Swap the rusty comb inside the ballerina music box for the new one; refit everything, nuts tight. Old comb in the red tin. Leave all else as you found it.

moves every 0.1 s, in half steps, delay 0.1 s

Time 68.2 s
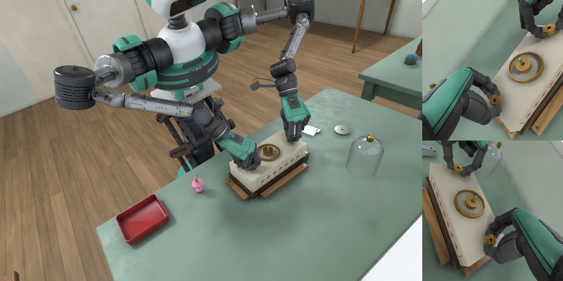C539 R501643390499600500597501475016t516531624i525561625m507562624r490541556l478542551e399564398 L541644416499600500474500597016t515471624i524440626m506440626r490459557l478459551e573573515

R500498497502428499500e488584486 L500498503502426499500r500499499
R499498498502422499500e504590488 L500498503502420499500
R499498498502414499500 L501498504502414499500
R499496498502402499500 L501498504500404500500r499498499e465500422
R500496500502390499500 L501496504502392499500
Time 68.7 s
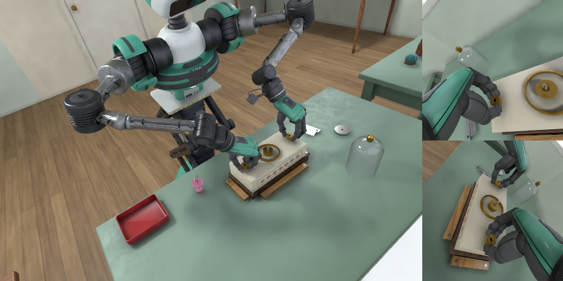C539 R501643389499600499590501543016t516531624i524561625m506562625r490543556l478542551e399581395 L541644417499600499418500557016t516471624i524440626m506441626r490458556l478458551e568573502

R500496500503386498500 L498494504503386500500
R500496500504384499500 L498494504503384500500e445504422
R500494500503384500500 L497494502502386499500e436474427
R500492503500394500500e610490520 L497492502502396499500e435458439
R500496503500434500500e568490516 L497494502500436500500e459472466
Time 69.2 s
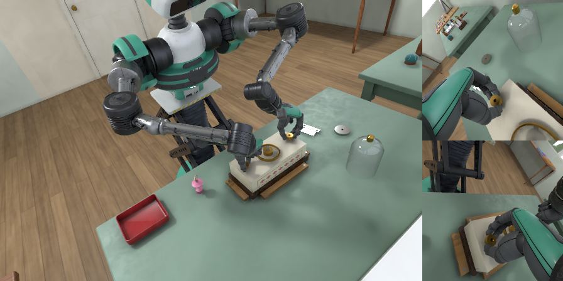C539 R501643389501600500511500599016t515531624i524561625m506563625r490543556l478542551e424587396 L541644417500600500409500459016t516472624i524441626m506442625r490457556l478458551e555573482

hold
R498500501501496502500 L500500503500498500500t500486496m500506497
Lt499491497i498507497m500504498
Rt500515495m500491496
R500496500 L500496500i499507498
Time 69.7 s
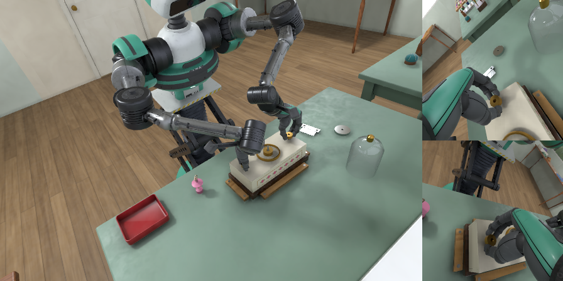C539 R501642389500600500492500600016t515531624i524561625m506563625r490543556l478542551e433586398 L541643417500600500418500443016t515473624i524441625m506442625r490457556l478458551e550570478

R500486500 L500486500
R498476501 L500476500e497480502
R498474501 L498476501e492470503
R500478500500508500500 L498480501500508500500e495474503
R500488500498542501500 L500486500500542500500e510474517
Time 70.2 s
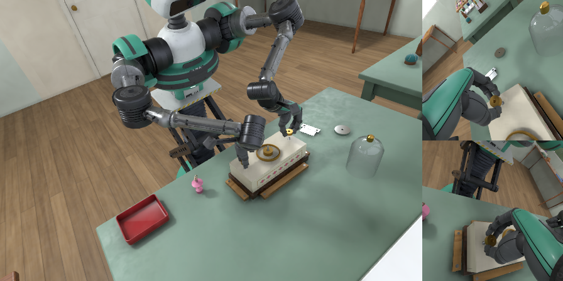C539 R501638389500600500492500600016t514530624i524560625m506563625r490543556l478542551e432584398 L541639417500600500417500444016t514473624i524442625m506442625r490457556l478458551e550566478

R498498501498576501500e423498481 L500496500500578500500e525472536
R500498500500594500500t502516495i498493498 L500496500500596500500t502488498
R498496501499596498500e403490490 L502498503499592498500t502487497i498507497m500505498
R498500501499596498500 L519504506499564498500t502485496i498508497m500506497
R500498500499596498500e411480502 L539510509498536501500t502484496i498509497
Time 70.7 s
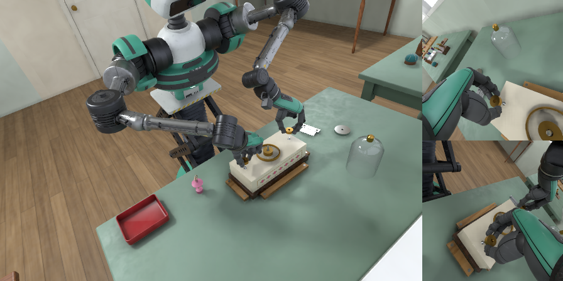C539 R501638389499600499558501581016t514530624i523560625m506563625r490543556l478542551e415583395 L542638417500600500400500509016t514473624i524442625m507441625r490457556l478458551e556560487

R500500500500598497500 L561518513500528500500
R500498500500596497500 L575522516500530500500t502490498i498506498m499504499
R500496500499590498500e452460512 L576520517500532500500
R498498501500584500500 L572520518498532501500t502487497i498508497m500505498
R489502495500564500500 L573522517498532501500t501485496i498509497m500506497e533528565
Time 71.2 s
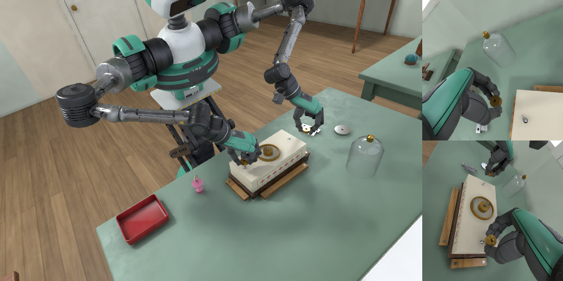C539 R501637389500600499599500511016t514530624i523561625m506562625r490543556l478542551e396576396 L558643421500600500407500536016t515473624i524441625m506441625r490457556l478458551e565562502

R474508484500540500500 L576530517500532500500t501484496e534542572
R456514470500530500500 L576536517499534498500e530552570
R443518462500530500500 L570544516499534498500
R439524462500532500500 L555548512499532498500
R442534463500534500500 L536552509500530500500e508536526
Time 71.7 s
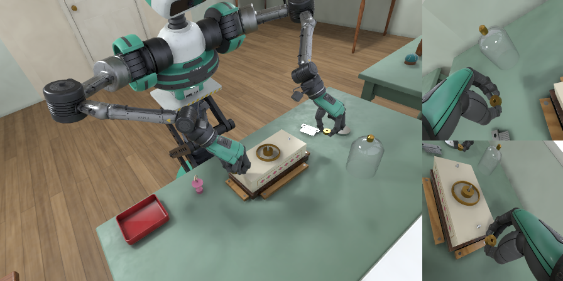C539 R492641383500600500597500475016t514530624i523561625m506562625r490543556l478542551e387573399 L577652425499600500422499563016t515472624i524441626m506441625r490457556l478458551e573572518

R451548469500534500500 L518548505500520500500e506536515
R464558477498534501500 L508538501
R478562486498532501500t503516495 L500520500t502487497
R487562492500530500500 Lt501490497i498507497m500504498
R493550497500520500500
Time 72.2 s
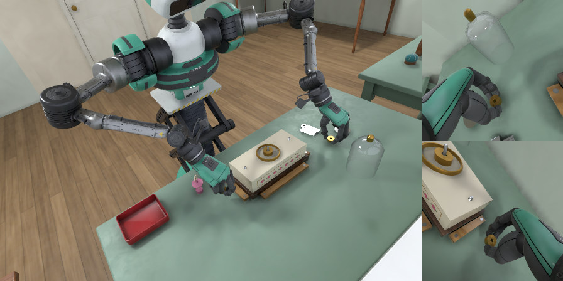C539 R482655376500600500585500447016t515530624i523561625m506562625r490543556l478542551e381578401 L581662426500600500430500571016t515472624i524441626m506441625r490457556l478458551e574579522

R497536500e511506495
R500518500 Li499507498
hold
hold
hold
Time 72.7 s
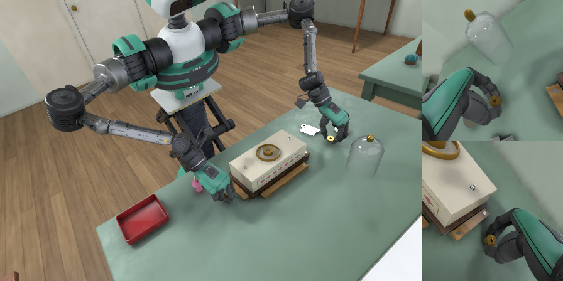C539 R481661376500600500582500442016t515530624i523561625m506562625r490543556l478542551e383580400 L581662426500600500430500571016t515473624i524441625m506441625r490457556l478458551e574579522

L500500500
R501500502
R500504500 L500504500
R500508500 L500508500
R498510501 L500510500
R498508501 L500508500
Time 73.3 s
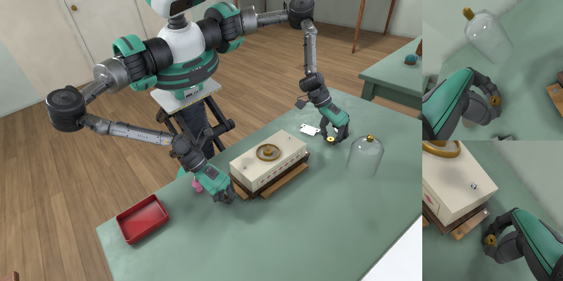C539 R481662376500600500582500442016t515530624i523561625m506562625r490543556l478542551e383581400 L581663426500600500430500571016t515473624i524441625m506441625r490457556l478458551e574579521

R500508500 L500508500
R500498500 L500498500
Lt502488497i498507497m500504499
hold
hold
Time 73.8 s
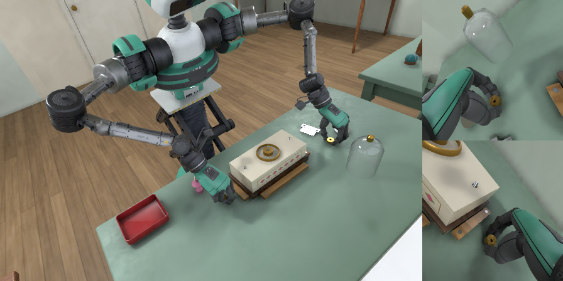C539 R481663376500600500582500442016t515530624i523561625m506562625r490543556l478542551e383581400 L581664426500600500430500571016t514473624i524442625m506441625r490457556l478458551e574580521

L498498501
Rt501516495
R500500500 Lt501489498i499507498m500503499
L500500500
L500502500
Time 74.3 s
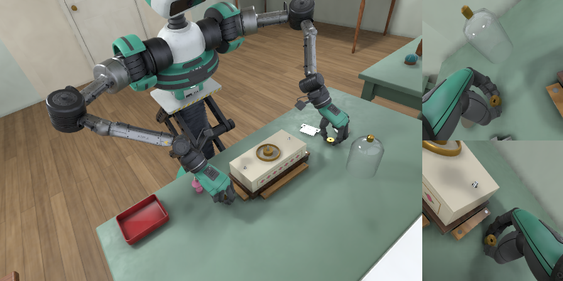C539 R481663376500600500582500442016t515530624i523561625m506562625r490543556l478542551e383581400 L581664426500600500430500571016t515473624i524441625m506441626r490457556l478458551e574580521

L500504500
L500508503
L500500500t502487496i498509497m500505498
hold
L500500500
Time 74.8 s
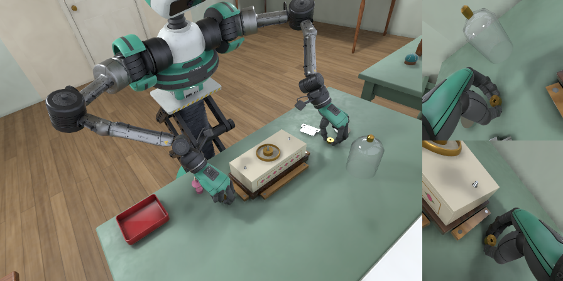C539 R481663376500600500582500442016t515530624i523561625m506562625r490543556l478542551e383581400 L581664426500600500430500571016t515472624i524441625m506441625r490457556l478458551e574580521

hold
hold
hold
Rt500509498i500496499m500495498 Lt501493498i499505498m500502499
Rt500501500i500499500m500499500 Lt500499500i500501500m500501500
Rt500499500i500501500m500501500 Lt500501500i500499500m500499500
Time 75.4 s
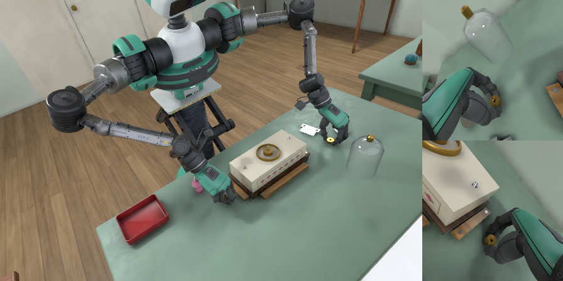C539 R481663376500600500582500442017t515530624i524561625m506562625r490543556l478542551e383581400 L581664426500600500430500571017t515473624i524441625m506441625r490457556l478458551e574580521

Rt500499500i499502500m500502500 Lt500501500i500498500m500498500
Rt500499500i500502500m500502500 Lt500501500i500497500m500497500
R500496500t500498500i500503500m500503500 L500496500t500502500i500497500m500497500
R500476500t500492500i500510500m500507500r500499502l500499501 L500480500t500505500i500490500m500490500r500501502l500501501
R502452503500502500500t500490500i500512500m500509500r500498506l501498505 L500458500t501503500m500492500r500502506l500501503
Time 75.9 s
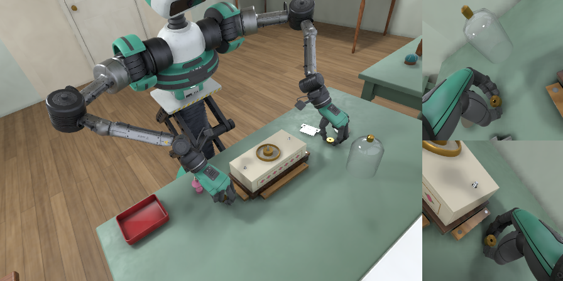C539 R481662376500600500582500442023t515527624i524564625m506566625r490543556l478542551e383581400 L581663426500600500430500571023t514476624i524438625m506438625r490457556l478458551e574580521

R514426510500508500500t500493500i500509500r500499505l500499503 L502432503500506500500t501500500i500495500m500495500r500501504
R528414519500514500500m500504500r500499503l501498503 L505416507500512500500t500497500r501503504l501501506
R553420536500518500500r500500502l501498503e541464488 L506406505500516500500r500502504e499466530
R571436548500520500500r500500502e572464481 L508408504500516500500l500500503
R585454555500520500500r500500502l500500502e593470479 L507418503500514500500r500500502l500500502
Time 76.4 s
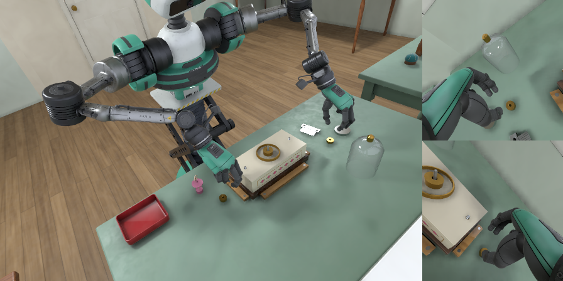C539 R489644382500600500575500434041t514519625i524575625m506575625r490541562l479538557e385576399 L582643426500600500436500577030t515476624i524431625m506431625r490461563l478460558e574574528

R589468560500518500500r500500502e603474483 L505432504501512502500r500500502
R590474561500518500500r500500502l500500501 L504450502501510502500
R589476560500518500500l500500501 L504464502500506500500r500499501l501501501
R580482554500518500500r500499502l500500501 L502484503r500499501
R568484548500514500500e589486511
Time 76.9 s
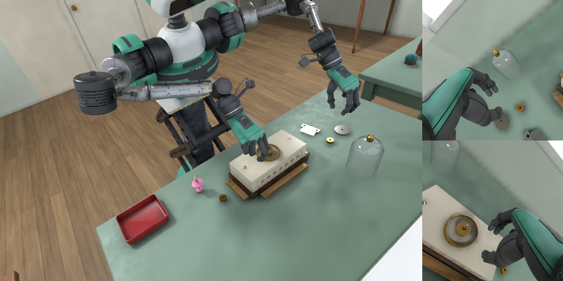C539 R509637395500600500564500423042t514519625i524575625m506575625r490541565l479538559e412569396 L583630427500600500443500582029t515476624i524431625m506431625r490460565l478461559e574569532

R549488534500510500500
R533492523500506500500 L497500500
R517492510499504498500
hold
hold
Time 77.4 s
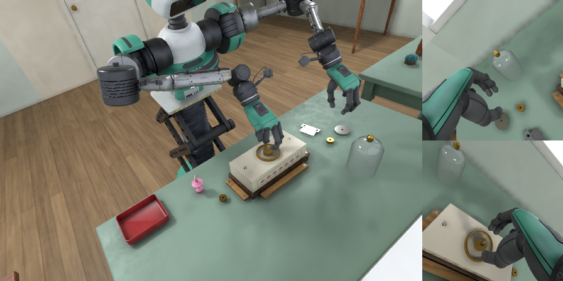C539 R521634403500600500557500418042t515519625i524575625m506575625r490540566l478539559e427567398 L583629427500600500443500582029t515476624i524431625m506431625r490460566l479461560e574570533

R500500500
R500502500
R498514501500498500500
R498526501
R498536501500498500500
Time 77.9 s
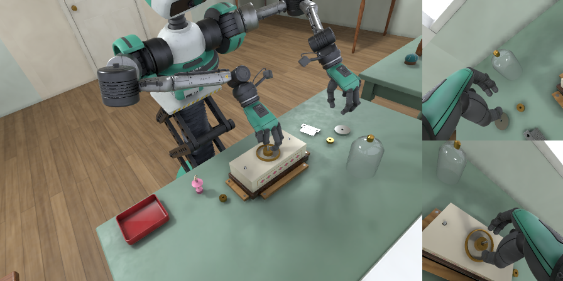C539 R521636404500600500557500418042t515519625i524575625m506575625r490540566l478539559e427568398 L583629427500600500443500582029t515476624i524431625m506431625r490460566l479461560e574570533

R498540501
R500534500
R500524500
R500512500
hold
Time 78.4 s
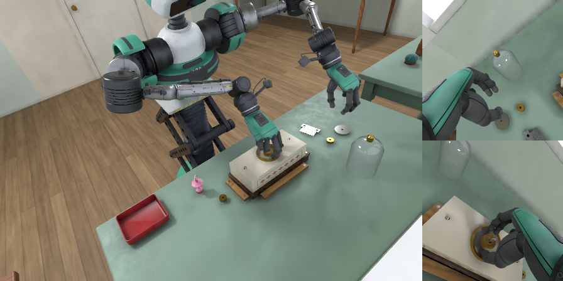C539 R521643404500600500558500418040t515519624i523574625m506574625r490540566l478539559e428572397 L583629427500600500443500582029t515476624i524431625m506431625r490460566l479461560e574570533

Rm500501501
Rt501499500 L502500499
Rt501503500i500498500m500499501
Rt500505500i500496500m500496501
R497508500
Rt500505500i500496500m500495500
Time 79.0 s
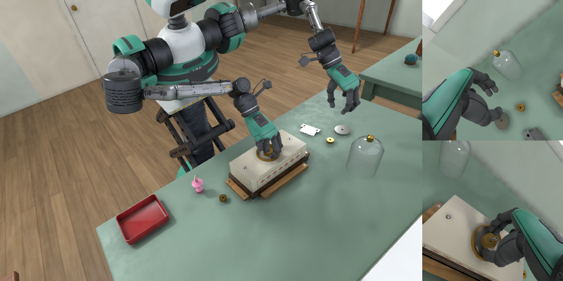C539 R521644404500600500558500418033t515523624i523571625m506571625r490540566l478539559e428572397 L583629427500600500443500582029t515476624i524431625m506431625r490460566l479461560e574570533

Rt500504500i500496500m500495500
Rt500505500i500496500m500495500
Rt500502500i500496500m500498500
Rt500505499i500499500m500498499
R500502500t501516495i499494498m500493497r500501498l500501499
Rt502527491i499489496m499488495r500500497l501501497
R500500500500498500500t503529490i499487496m499487495
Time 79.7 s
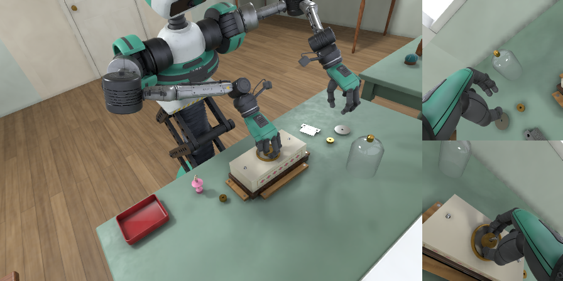C539 R521644404500600500558500418025t515526624i523566625m506566625r490540566l478539559e428573397 L583629427500600500443500582029t515476624i524431625m506431625r490460566l479461560e574570533

Rm499486494r500500497l501501497e501494502
R502498499500500500500r500500497
R502488499m500487495r500500497l500500498
R500472500r500500497l500500498
R500450500
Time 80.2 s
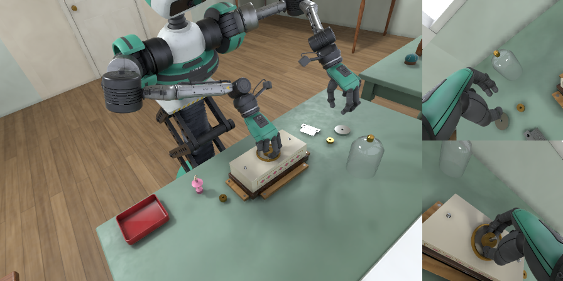C539 R521644404500600500558501419023t515527624i524566625m506565625r490540561l479540555e428572398 L583629427500600500443500582029t515476624i524431625m506431625r490460566l479461560e574570533

R500434500i497487496r500501497l500501498
R500424500e492466506
R500420500e493464507
R505424494r499501499l500501499e495466506
R513430484e499472508
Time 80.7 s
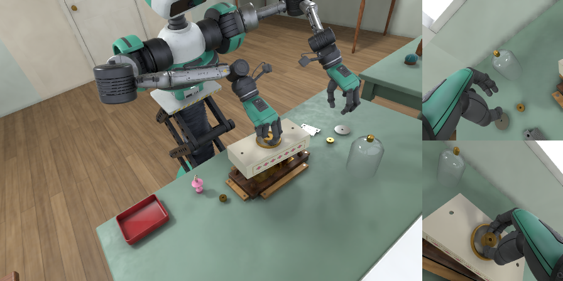C539 R521628403500600500558500419022t516528624i523566625m506564625r491541557l479541552e426565398 L583629427500600500443500582029t515476624i524431625m506431625r490460566l479461560e574570533

R522456465500502500500
R533482450t502527490r500501499
R543510433
R547530425
R546542423e542532504
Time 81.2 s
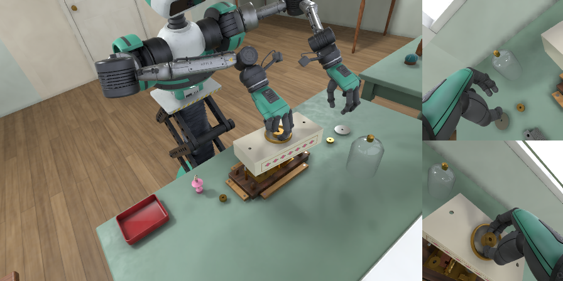C539 R528619393500600500558500418022t516528624i523566625m506564625r490542556l478542551e429563400 L583629427500600500443500582029t515476624i524431625m506431625r490460566l479461560e574570533

R547546425e547534508
R548548427e551534513
R547552428
R545554429
R541558434
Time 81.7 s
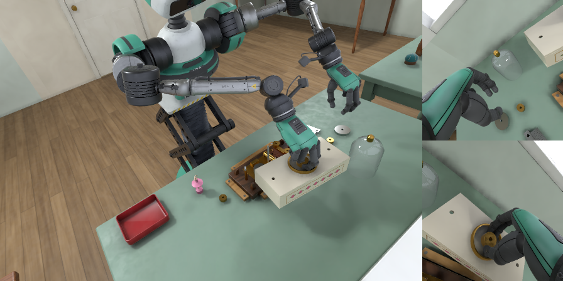C539 R541631373499600501558501418022t516528624i523566625m506564625r490542556l478542551e442573402 L583629427500600500443500582029t515476624i524431625m506431625r490460566l479461560e574569533

R533558450
R523554467
R511544485
R504530495t501526490i498486495
R500516500
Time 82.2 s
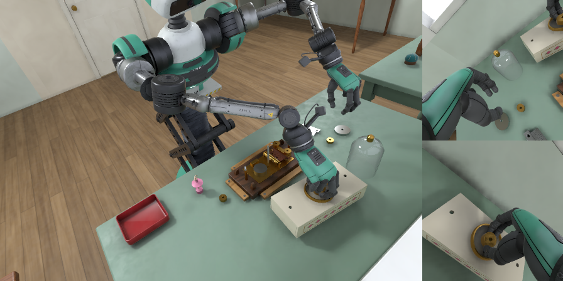C539 R549646362500600501557501418022t516528624i523566625m506564625r490542556l478542551e454585409 L583629427500600500443500582029t515476624i524431625m506431625r490460566l479461560e574569533

hold
hold
R498498501500502500500
hold
hold
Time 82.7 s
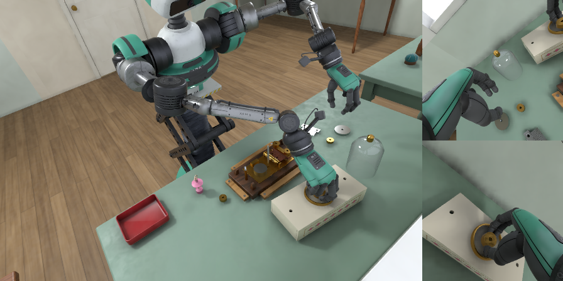C539 R549648361500600500557500418022t515528624i523566625m506564625r490542556l478542551e455586409 L583629427500600500443500582029t515476624i524431625m506431625r490460566l479461560e574569533

hold
hold
R501496502
R500494503
hold
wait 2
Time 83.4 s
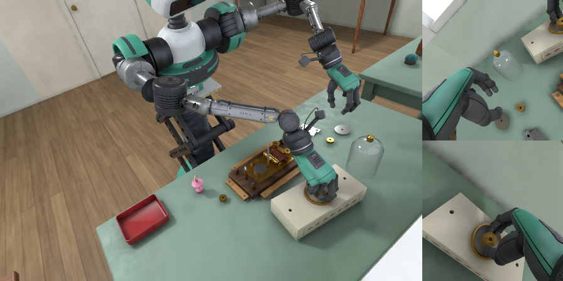C539 R549648362500600500557500418022t515528624i523566625m506564625r490542556l478542551e454586409 L583629427500600500443500582029t515476624i524431625m506431625r490460566l479461560e574569533

R500498500
R500502500
R500504500
R498506501
R498506501
R498508501
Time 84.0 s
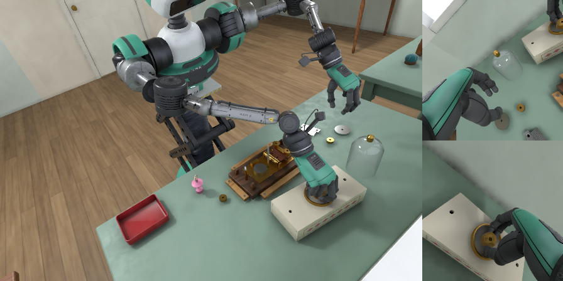C539 R549649362500600500557500418022t515528624i523566625m506564625r490542556l478542551e455587409 L583629427500600500443500582029t515476624i524431625m506431625r490460566l479461560e574569533

R500506500
R500498500
hold
R500498500
hold
